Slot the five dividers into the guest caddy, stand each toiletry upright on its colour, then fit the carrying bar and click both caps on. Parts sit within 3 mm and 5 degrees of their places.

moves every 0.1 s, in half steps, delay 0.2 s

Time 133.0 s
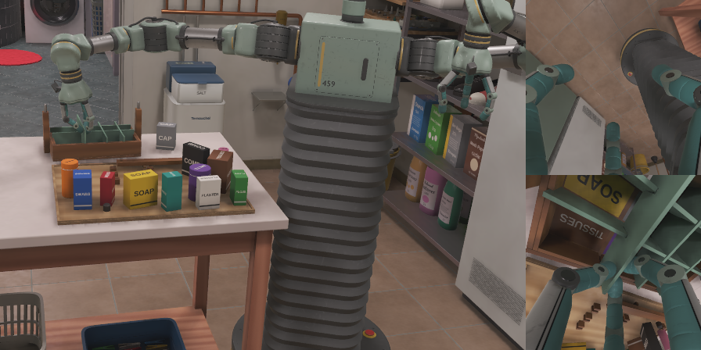C522 R379675746517598507591482537009t500495645i514510646m487510647e426607782 L628611659500600500402500478092t500553646i547473647m454473647e689578684

R504520502
hold
hold
hold
hold
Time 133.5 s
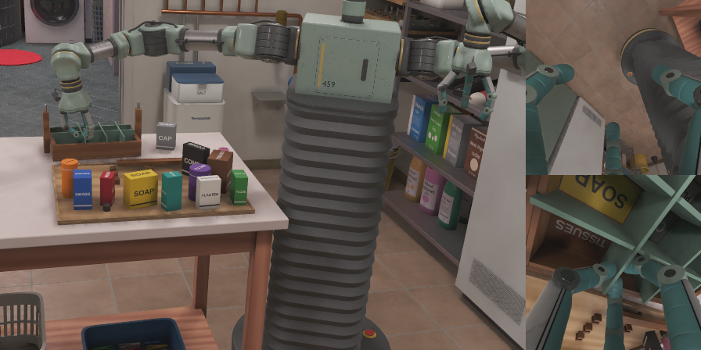C522 R379680746517598507591482537009t500495645i514510646m487510646e426609781 L628611659500600500402500478092t500553646i547473647m454473647e689578684

Rt500502499i500498500m503494498
Rt500501500i500499500m501497499
Rt500500499i501500500m499500500
R501496503t500499499i502501500m498501500
R501486503t500498500i503501500m497501500
R502476501t500496500i504502500m496502500
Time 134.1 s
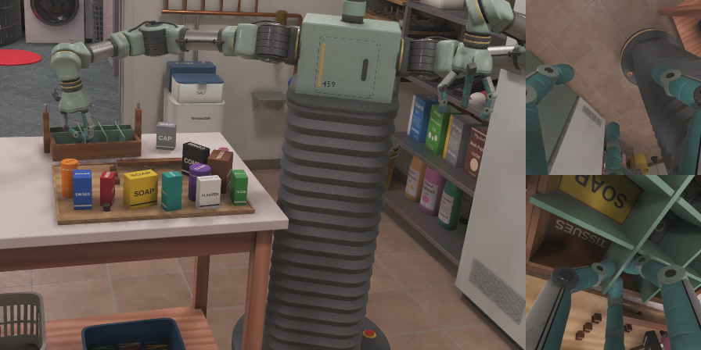C522 R379680746517598507591482537012t500493645i514511646m486511647e426609781 L628611659500600500402500478092t500553646i547473647m454473647e689578684

R504468502t500489501i506501500m494502500
R504468502m495500500
R504476502t500493501i501499500m499499500
Ri497498500m502497500
hold
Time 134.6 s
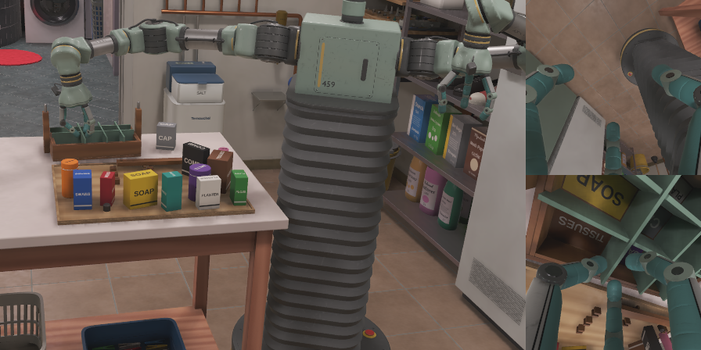C522 R379674746516598507591482537027t500482646i520512646m480512647e427608782 L628611659500600500402500478092t500553646i547473647m454473647e689578684

Rt500499500i498498500
hold
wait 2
Re495482493
Re495474493
Re497468494
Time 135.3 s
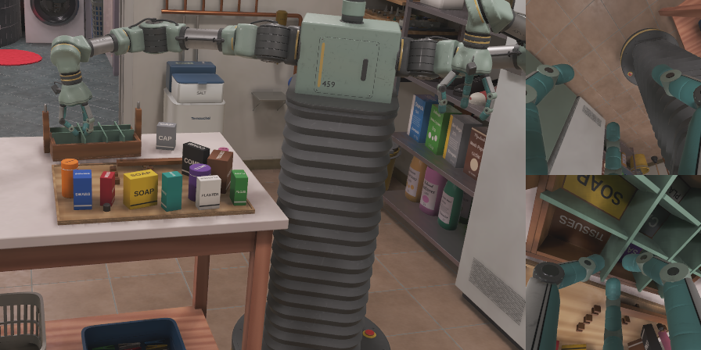C522 R379674746517598507591482537023t500480646i517510646m483510646e426607782 L628611659500600500402500478092t500553646i547473647m454473647e689578684

Re495474493
Re495476493
Re496478491
Re497476489 Le498498499
hold
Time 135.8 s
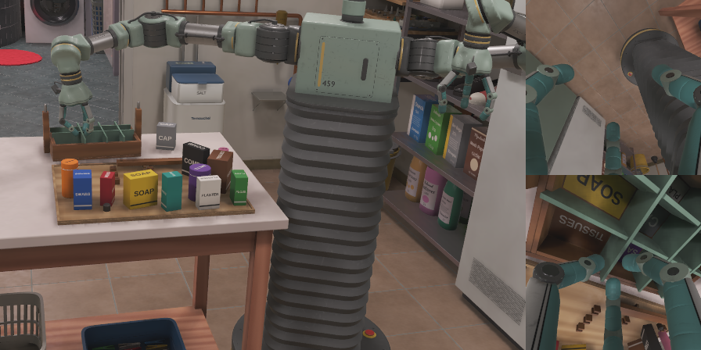C522 R379674746517598508591482537023t500480646i517510646m483510646e426601781 L628611659500600500402500478092t500553646i547473647m454473647e689578684

Re498478487
Re499476486
hold
Re497480485
hold
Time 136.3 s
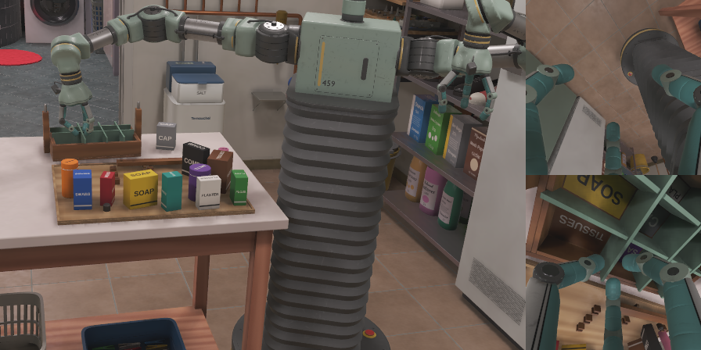C522 R379674746517598507591482537023t500480646i517510646m483510646e425595779 L628611659500600500402500478092t500553646i547473647m454473647e689578684

Re497478485
R502496501e498478483
Re497476480
hold
Re498482483
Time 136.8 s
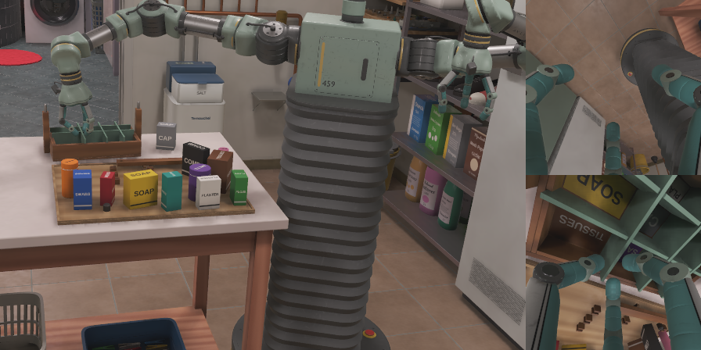C522 R379674746517598508591482537023t500480646i517510646m483510646e425591776 L628611659500600500402500478092t500553646i547473647m454473647e689578684

Re497480480
Re498478478
Re500478479
Re500482479
Re500484479
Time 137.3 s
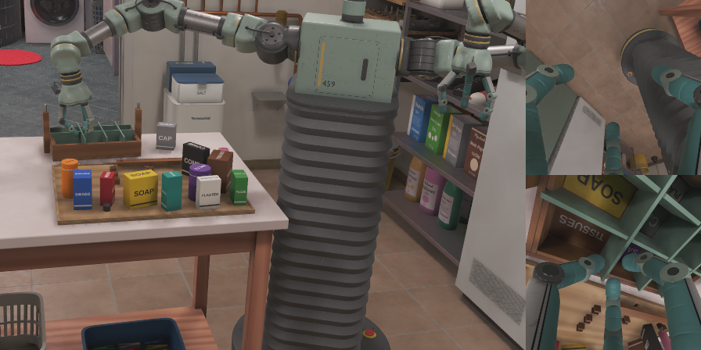C522 R379674746517598508591482537023t500480646i517510646m483510646e425586773 L628611659500600500402500478092t500553646i547473647m454473647e689578684

Re499484477
Re500482475
Re499482472
Re499484472
Re501484473
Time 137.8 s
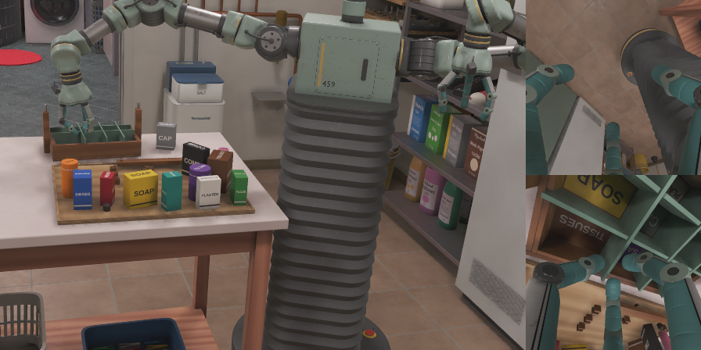C522 R379674746517598508591482537023t500480646i517510646m483510646e425582768 L628611659500600500402500478092t500553646i547473647m454473647e689578684

Re500486470
Re501486469
Re499488468
Re501488464
Re501490464
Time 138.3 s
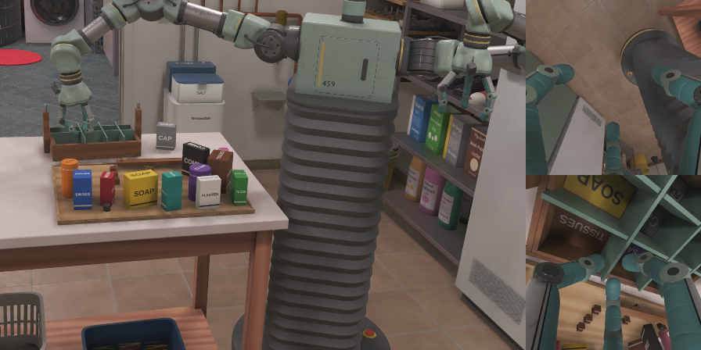C522 R379674746517598508591482537023t500480646i517510646m483510646e425578761 L628611659500600500402500478092t500553646i547473647m454473647e689578684

Rt500498500i502501500m498501500e502490462
R512482502499502502500t500489500i509505500m491505500
R525464504498504504500t500482500i516509500m485509500
R553452510498508508500m487508500
R586452518496514512500t500492500
